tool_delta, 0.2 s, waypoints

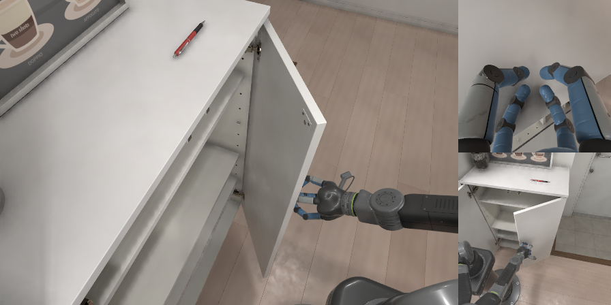R 198 796 443, -70 56 44, -4 59 -81, 27, tips 0 -21 147, 21 0 147, 0 21 147, -20 0 147. Camera 1521, 1 80 60, 100 -1 0

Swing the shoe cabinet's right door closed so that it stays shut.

R449517536500498500501i500500500m500500500r499500500
